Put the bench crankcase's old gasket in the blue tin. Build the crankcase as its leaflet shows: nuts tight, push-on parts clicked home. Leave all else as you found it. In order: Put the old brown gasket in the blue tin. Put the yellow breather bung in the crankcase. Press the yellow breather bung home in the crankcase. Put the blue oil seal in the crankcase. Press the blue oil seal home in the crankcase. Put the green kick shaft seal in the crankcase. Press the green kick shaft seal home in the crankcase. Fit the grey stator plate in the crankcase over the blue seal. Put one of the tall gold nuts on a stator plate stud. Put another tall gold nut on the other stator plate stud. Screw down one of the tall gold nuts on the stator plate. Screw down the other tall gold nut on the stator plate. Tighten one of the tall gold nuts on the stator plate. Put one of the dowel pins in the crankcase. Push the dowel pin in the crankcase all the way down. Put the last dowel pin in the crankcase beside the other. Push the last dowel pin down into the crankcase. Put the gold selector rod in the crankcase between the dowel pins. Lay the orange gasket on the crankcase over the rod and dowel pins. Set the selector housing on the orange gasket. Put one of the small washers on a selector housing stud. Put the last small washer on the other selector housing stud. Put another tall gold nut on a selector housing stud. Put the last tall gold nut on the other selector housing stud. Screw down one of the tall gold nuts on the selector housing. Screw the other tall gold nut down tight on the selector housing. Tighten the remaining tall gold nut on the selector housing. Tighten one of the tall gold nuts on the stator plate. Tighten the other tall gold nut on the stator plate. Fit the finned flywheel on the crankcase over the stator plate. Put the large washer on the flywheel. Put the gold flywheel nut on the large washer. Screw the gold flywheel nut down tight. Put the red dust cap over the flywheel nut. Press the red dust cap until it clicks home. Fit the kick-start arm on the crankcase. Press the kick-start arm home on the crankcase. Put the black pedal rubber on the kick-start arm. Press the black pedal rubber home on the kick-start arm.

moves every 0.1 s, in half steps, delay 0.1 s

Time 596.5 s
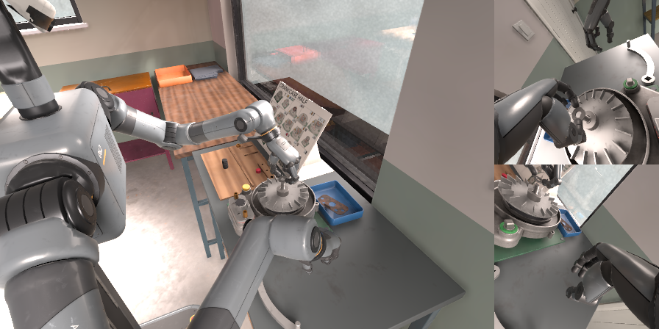C535 R532644347500600499570501572030t517524624i526570625m506570625r487540567e461598258 L521637415499600500423499563012t518474608i526436609m506456567r487458560e424615460

hold
hold
L498502501498500501500
L500504500496500505500
L503506501493500507500
L503508501489500509500
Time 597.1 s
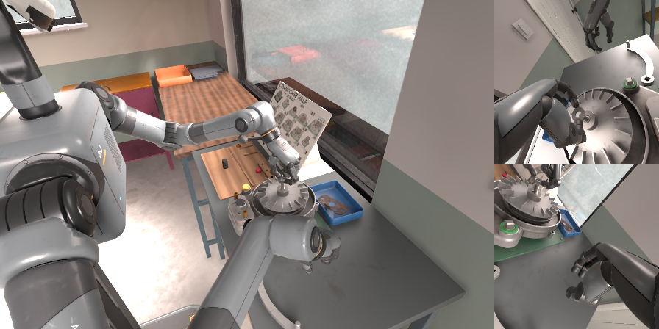C535 R532644347500600499570501572030t517524624i526570625m506570625r487540567e461598258 L521638415497600498423499563012t518474608i526436609m506456567r487458560e425615460

L503508501489500509500
L500508500493500507500
L500508500495500503500
L500506500
L500508500t500498498i500503499
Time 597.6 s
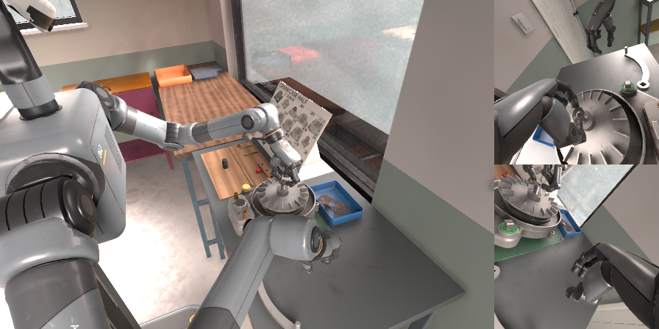C535 R531644347500600499570501572030t517524624i526570625m506570625r487540567e461598258 L521640415491599490423499564012t518474608i526436608m506456567r487458560e425615459

L500512500
L500512500
L502512499
L502510499
L502510499
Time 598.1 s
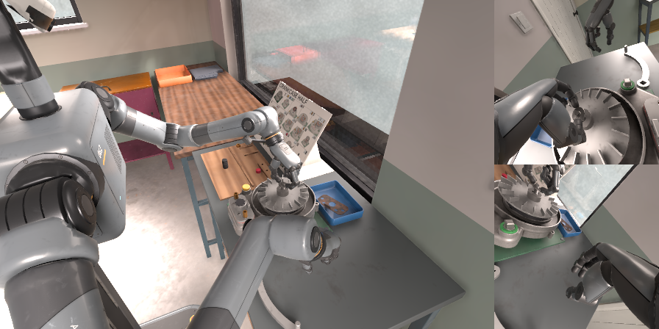C535 R531644347500600499570501572030t517524624i526570625m506570625r487540567e461598258 L521643415491599490423499564012t517474608i526436609m506456567r487458560e425616458

L502512499
L502512499
L502510499
L502510499
L502508499
